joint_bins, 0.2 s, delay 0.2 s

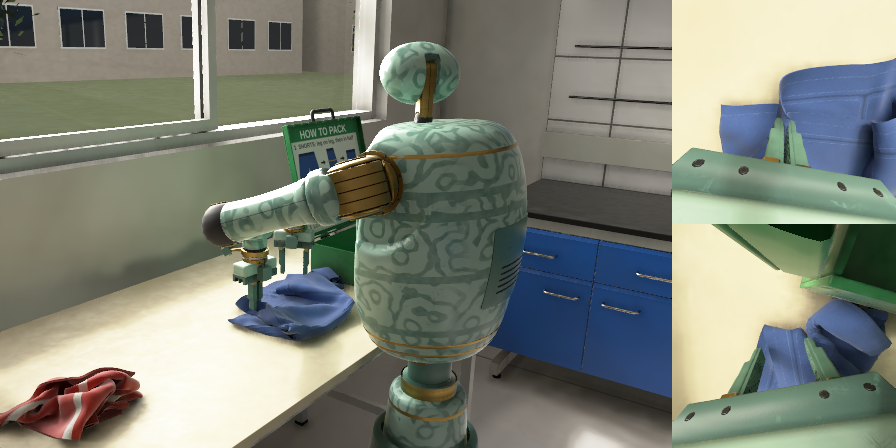R joints 69 28 -78 69 98 -97 133, 547 -200 41, -1 0 -100, -89 -46 1, 56. L joints 75 14 -96 78 99 -90 88, 477 47 30, 0 0 -100, -9 -100 0, 4. Torso joints 370. Base. Camera -569 1223 684, 54 -80 -27, -82 -57 3

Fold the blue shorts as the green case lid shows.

127 127 128 126 126 130 126 130 128 128 128 128 128 128 128 7 128 128 128 128
